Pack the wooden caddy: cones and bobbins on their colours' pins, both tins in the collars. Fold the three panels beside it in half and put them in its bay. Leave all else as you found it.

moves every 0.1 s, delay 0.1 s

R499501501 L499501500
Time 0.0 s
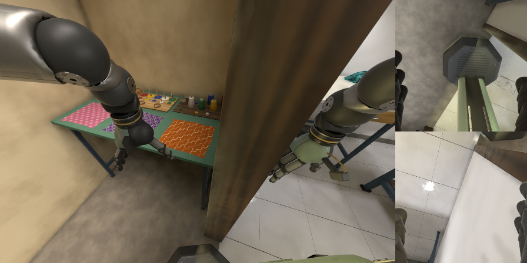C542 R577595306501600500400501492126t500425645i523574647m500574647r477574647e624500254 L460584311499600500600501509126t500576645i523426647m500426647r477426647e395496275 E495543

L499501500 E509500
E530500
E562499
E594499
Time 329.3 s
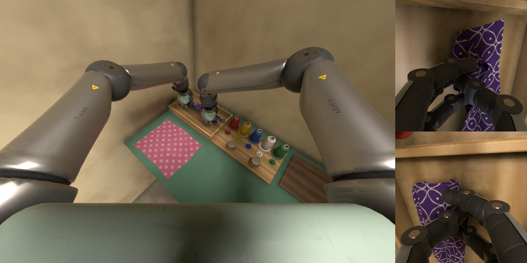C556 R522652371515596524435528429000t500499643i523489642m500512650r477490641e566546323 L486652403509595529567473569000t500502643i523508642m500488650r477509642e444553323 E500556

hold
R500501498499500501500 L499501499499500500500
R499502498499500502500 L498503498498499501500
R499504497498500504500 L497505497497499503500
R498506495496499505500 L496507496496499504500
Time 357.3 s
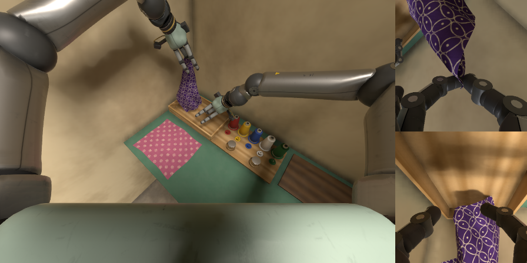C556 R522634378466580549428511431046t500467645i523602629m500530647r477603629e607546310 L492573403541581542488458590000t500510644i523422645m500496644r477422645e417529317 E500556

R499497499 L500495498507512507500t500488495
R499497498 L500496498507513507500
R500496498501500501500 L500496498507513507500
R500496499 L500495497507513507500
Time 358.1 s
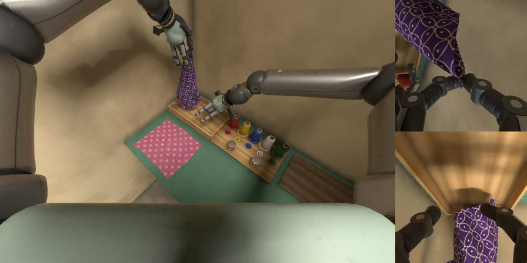C556 R522631378465579550428511432046t500467645i523602629m500530647r477603629e608545309 L492568402541580544532442575000t500510644i523422645m500496644r477422645e416524315 E500556

R500496498 L501496497507513507500
R500496498 L501496497508513508500m500517491
R499496499 L500495498508513508500t500487494e501490497
R499497499 L499496498507512507500e500491497
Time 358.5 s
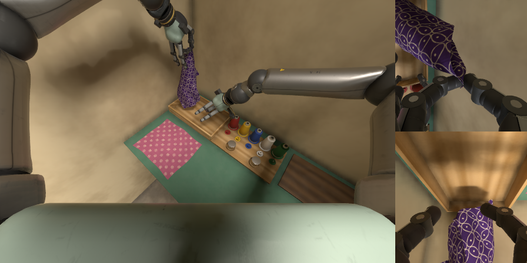C556 R521629378464579550428511432046t500467645i523602629m500530647r477603629e609544308 L492566402540580545552440560000t500510644i523422645m500496644r477422645e416522314 E500556

R500498499 L500497497507512506500
R500498499 L500498497507512506500
R500498499 L500497498506511506500
R500498498501500500500 L500497498505509505500
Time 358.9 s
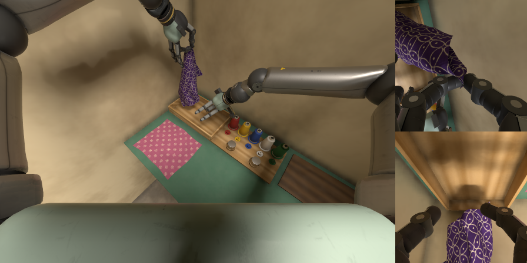C556 R521628378464579550428511432046t500467645i523602629m500530647r477603629e609544308 L492565401541579546568440543000t500510644i523422645m500496644r477422645e415519313 E500556

L501497498505508505500
R500499499 L501498498505508505500
R499499499500500501500 L500498498504507504500
R499499499 L499499498503506503500
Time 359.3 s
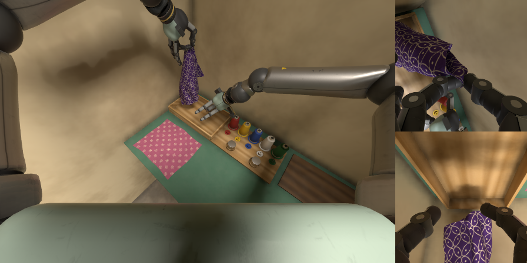C556 R521627378464578551428512432046t500467645i523602629m500530647r477603629e609544308 L493564401541579546577443529000t500510644i523422645m500496644r477422645e415517312 E500556

L500499498502505502500
R500499499 L500499498502504502500
L500499498503503502500
L500499498502502502500
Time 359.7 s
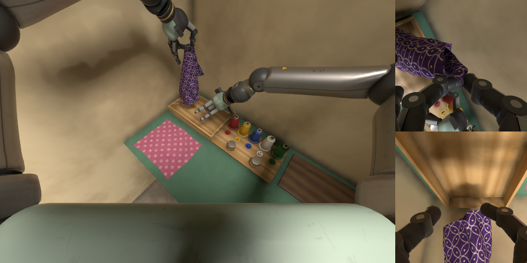C556 R521627378464578551428511432046t500467645i523602629m500530647r477603629e610544308 L493563401541579546581445522000t500510644i523422645m500496644r477422645e415516312 E500556

L500500499
hold
hold
hold
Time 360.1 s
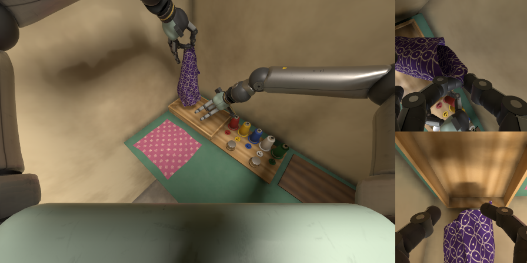C556 R521627378464578551428511432046t500467645i523602629m500530647r477603629e610543308 L493563401541579546582446521000t500510644i523422645m500496644r477422645e415516312 E500556

hold
hold
hold
hold
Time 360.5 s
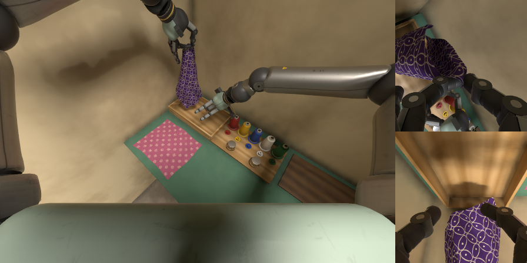C556 R521627378464578551428511432046t500467645i523602629m500530647r477603629e610543308 L493563401541579546582446521000t500510644i523422645m500496644r477422645e415516312 E500556

hold
hold
hold
hold
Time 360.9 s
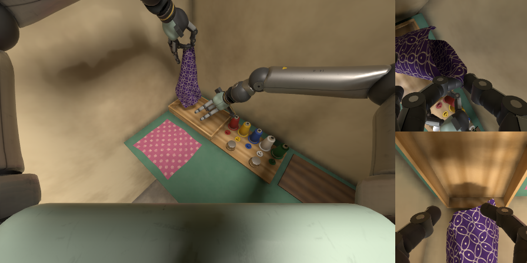C556 R521627378464578551428511432046t500467645i523602629m500530647r477603629e610543308 L493563401541579546582446521000t500510644i523422645m500496644r477422645e415516312 E500556

hold
hold
hold
hold
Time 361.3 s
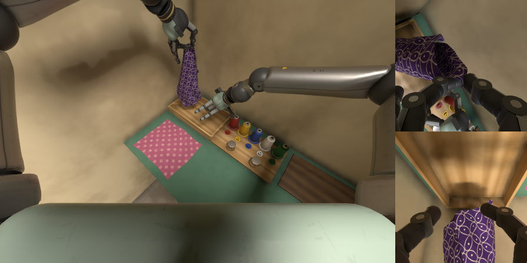C556 R521627378464578551428511432046t500467645i523602629m500530647r477603629e610543308 L493563401541579546582446521000t500510644i523422645m500496644r477422645e415516312 E500556

hold
hold
hold
hold
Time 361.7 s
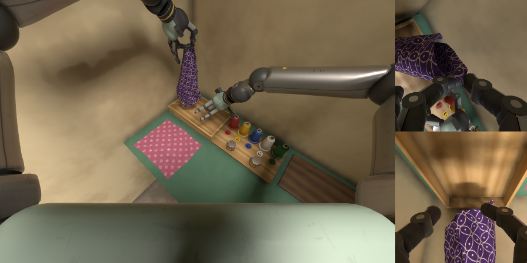C556 R521627378464578551428511432046t500467645i523602629m500530647r477603629e610543308 L493563401541579546582446521000t500510644i523422645m500496644r477422645e415516312 E500556

hold
hold
hold
hold
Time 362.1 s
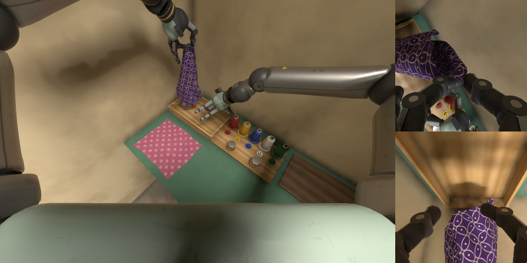C556 R521627378464578551428511432046t500467645i523602629m500530647r477603629e610543308 L493563401541579546582446521000t500510644i523422645m500496644r477422645e415516312 E500556

hold
hold
hold
hold
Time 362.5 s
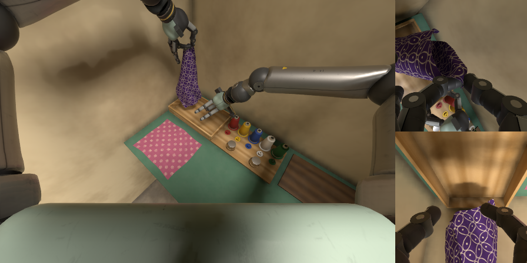C556 R521627378464578551428511432046t500467645i523602629m500530647r477603629e610543308 L493563401541579546582446521000t500510644i523422645m500496644r477422645e415516312 E500556

hold
hold
hold
hold
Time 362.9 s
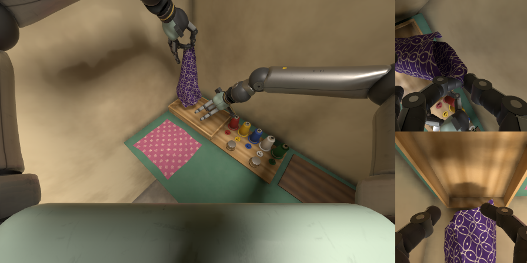C556 R521627378464578551428511432046t500467645i523602629m500530647r477603629e610543308 L493563401541579546582446521000t500510644i523422645m500496644r477422645e415516312 E500556

hold
R500500498500499500500 L499500496
R501499497501497500500 L499499494500501500500
R501498496501495501500 L498497491501502501500
R501498495500494501500 L498496488501502502500
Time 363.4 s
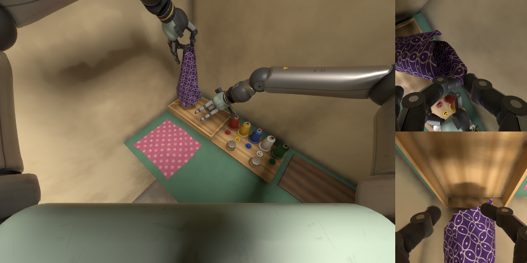C556 R521627377463578550429511430046t500467645i523602629m500530647r477603629e610543307 L493563400541579546582446520000t500510644i523422645m500496644r477422645e415516311 E500556

R502498494500493501500 L497496483501502503500
R503497493501491502500 L496496479501503504500
R503497492501489502500 L495495475501504504500
R504496492501487502500 L495494471501504504500
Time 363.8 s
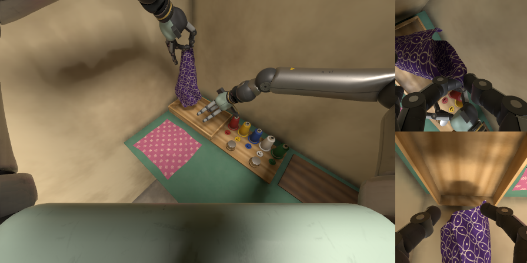C556 R522625375456577546437510423046t500467645i523602629m500530647r477603629e614544304 L491561393539580546585449516000t500510644i523422645m500496644r477422645e411514309 E500556

R503495491501486503500 L495495469502505505500
R504495490501485503500e510498491 L495497467502505506500
R504495490502484503500e510497491 L494499464501505506500
R504495490502484503500e507498493 L494499462502506506500
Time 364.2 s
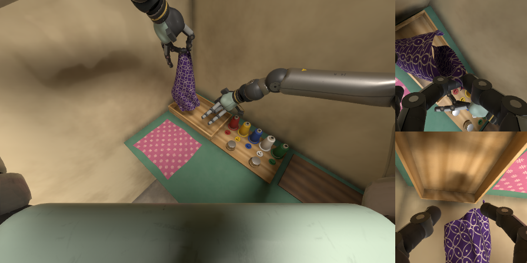C556 R524624371444574537454509412046t500467645i523602629m500530647r477603629e619544300 L489559381536581546589455509000t500510644i523422645m500496644r477422645e405511304 E500556

R504496490501485503500 L494501464502505506500
R503496491500487502500 L494501467501505506500
R502497493500489502500 L496501471501504505500e494491490
R502497494501490502500 L496500475501503504500
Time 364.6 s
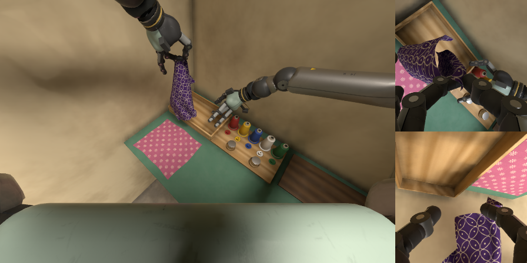C556 R525621367434571524475509404046t500467645i523602629m500530647r477603629e622543298 L487559366532583546593464501000t500510644i523422645m500496644r477422645e399508299 E500556

R502498494501491501500 L496500479500503503500
R502498495501493501500 L497501483500503503500
R501499497500495501500 L498501488
R501500497500497501500 L499501492500501501500
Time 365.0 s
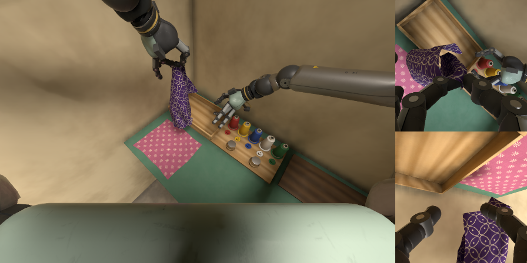C556 R526620365430569516488510401046t500467645i523602629m500530647r477603629e622543298 L485559357530584545595468496000t500510644i523422645m500496644r477422645e397506296 E500556

hold
L499500498
R499500499
hold
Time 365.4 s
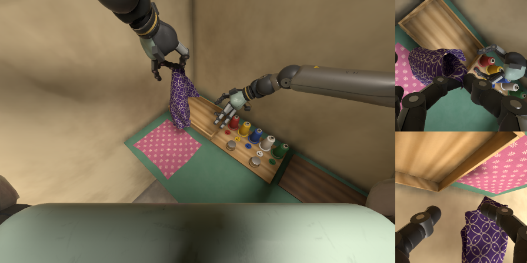C556 R526620364429569514490510401046t500467645i523602629m500530647r477603629e622543297 L485559355530584545595469495000t500510644i523422645m500496644r477422645e396506295 E500556

hold
hold
hold
hold
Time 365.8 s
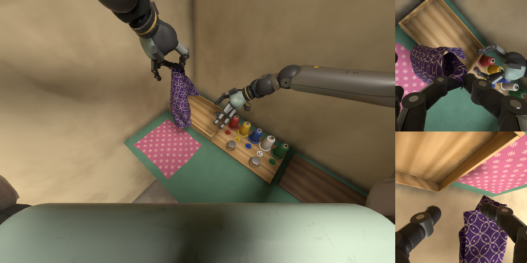C556 R526620364429569514490509401046t500467645i523602629m500530647r477603629e622543297 L485559355530584545595469495000t500510644i523422645m500496644r477422645e396506295 E500556

hold
hold
hold
hold
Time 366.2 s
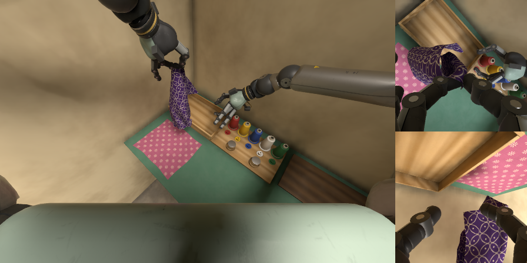C556 R526619364429569514490509401046t500467645i523602629m500530647r477603629e622543297 L485559355530584545595469495000t500510644i523422645m500496644r477422645e396506295 E500556

hold
hold
hold
hold
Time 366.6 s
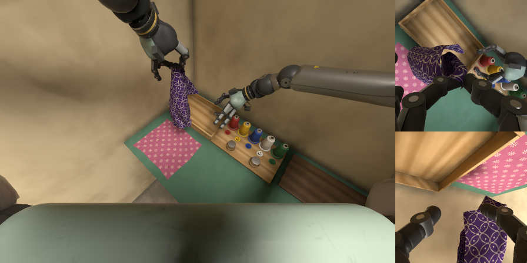C556 R526620364429569514490509401046t500467645i523602629m500530647r477603629e622543297 L485559355530584545595469495000t500510644i523422645m500496644r477422645e396506295 E500556

hold
hold
hold
R499500499
R498496499t500504500m500496500
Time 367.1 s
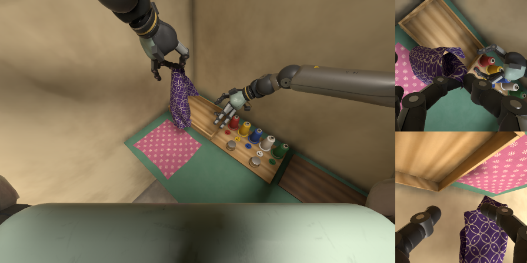C556 R526620364429569514490509401046t500467645i523602629m500530647r477603629e622543297 L485559355530584545595469495000t500510644i523422645m500496644r477422645e396506295 E500556

R495492499t500505500m500495500
R491486499501500500500m500495500
R488480498502499500500t500505500m500496500
R485474498503499500500t500503500m500496499r500499501
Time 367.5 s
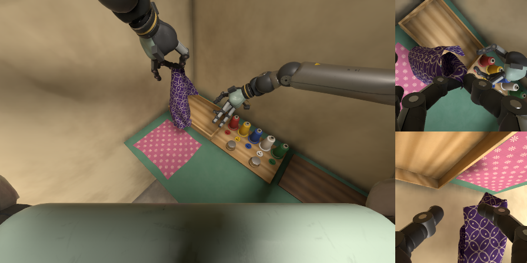C556 R524616364429569514490510401038t500471645i523602629m500526647r477603629e622542298 L485559355530584545595469495000t500510644i523422645m500496644r477422645e396506295 E500556

R482469499503500500500t500509498i500498502m500486496r500495504
R481467498502500501500t500502500i500500499m500500501r500500501e493484503
R481467498502500501500m500503501
R484472498502500500500t500498501
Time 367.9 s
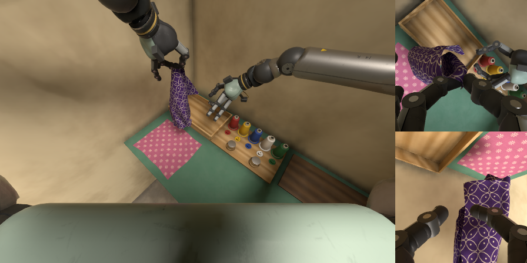C556 R516603364428568516491514401024t500476644i523602630m500518645r477600631e620536298 L485559355530584545595469495000t500510644i523422645m500496644r477422645e396506295 E500556

R487477499502500500500i500502498
R491484499i500502498
R494490498501500500500
R497495499
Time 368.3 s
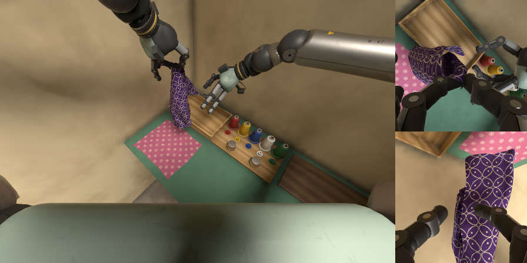C556 R511592364428567518491516402031t500475645i523598633m500524646r477602629e618532299 L485559355530584545595469495000t500510644i523422645m500496644r477422645e396506295 E500556

Ri500502498
hold
hold
R497503499t500501500i500506494m500499500
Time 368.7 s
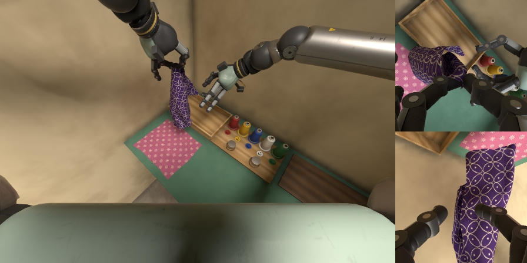C556 R510591364428567518491517402031t500475645i523596635m500524646r477602629e618531299 L485559355530584545595469495000t500510644i523422645m500496644r477422645e396506295 E500556

R494505500
R491508502
R489510503
R488511502
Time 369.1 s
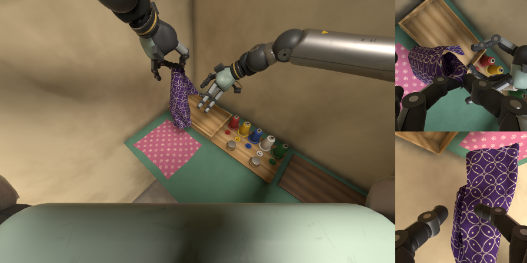C556 R507593365428567518491517402030t500475645i523598633m500523646r477602629e616532301 L485559355530584545595469495000t500510644i523422645m500496644r477422645e396506295 E500556

R488510502
R489508502
R492506501
R495504500
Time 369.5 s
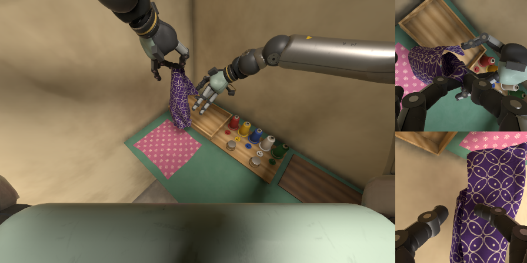C556 R502597366428567518491517402030t500476645i523598633m500523646r477602629e612534305 L485559355530584545595469495000t500510644i523422645m500496644r477422645e396506295 E500556

R497503500
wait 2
R500501499t500502500m500499500
Rm500498500
Rt500506498i500503497m500491497r500498502
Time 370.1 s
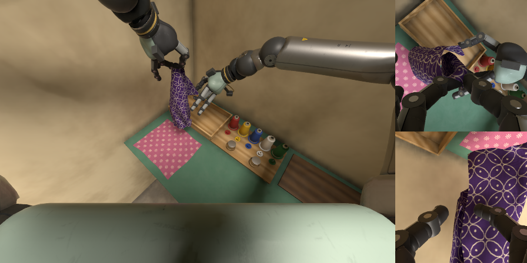C556 R501598367428567519491517402028t500476645i523598633m500522646r477602629e611534306 L485559355530584545595469495000t500510644i523422645m500496644r477422645e396506295 E500556

Rt500502500i500505496m500498500r500501500
Rt500504499i500504496m500496499r500499501
Rt500499501i500505496m500502502r500501499
Rt500500501m500501501
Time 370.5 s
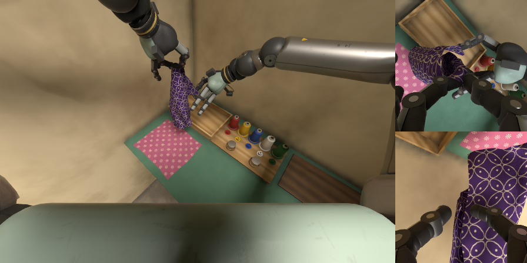C556 R501598367428567518491517402020t500480644i523599632m500518645r477601631e611534306 L485559355530584545595469495000t500510644i523422645m500496644r477422645e396506295 E500556

Rt500504499i500502498m500493498r500501499
Rt500501500i500503497m500499500r500502498
Rt500502499i500502498m500497499
Rt500506498i500500499m500492497r500500499
Rt500502501i500503497m500499501r500503497
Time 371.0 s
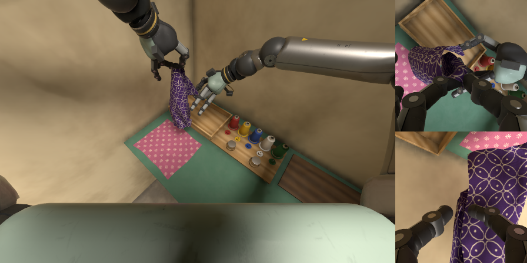C556 R501598367428567518491517402017t500481644i523599632m500516646r477600632e611534306 L485559355530584545595469495000t500510644i523422645m500496644r477422645e396506295 E500556

Rt500500501m500500501
Rt500505499i500503497m500494498r500503498
Rt500501500i500505496m500501501r500504496
Rt500504499i500504496m500496499r500503497
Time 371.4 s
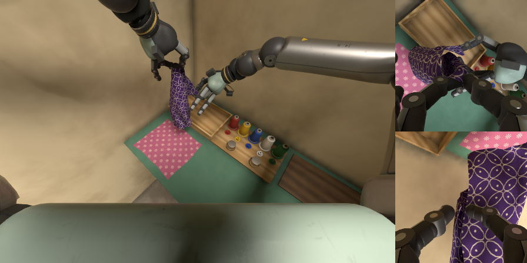C556 R501598367428567518491517402010t500484644i523598633m500512645r477599633e611534306 L485559355530584545595469495000t500510644i523422645m500496644r477422645e396506295 E500556

Rt500499501i500505496m500504502r500503497
Rt500502501m500500501
Rt500502499i500503497m500496499r500500501
Rt500500501i500503497m500501501r500501500
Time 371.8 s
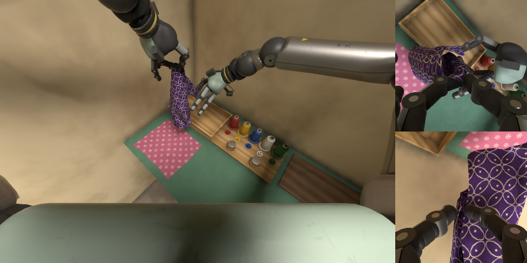C556 R501598367428567518491517402008t500486644i523600632m500512646r477602629e611534306 L485559355530584545595469495000t500510644i523422645m500496644r477422645e396506295 E500556

Rt500501500i500502498m500499500
Rt500506498i500501499m500492497r500498502
Rt500502501i500503497m500499501r500500499
Rt500503501m500498502
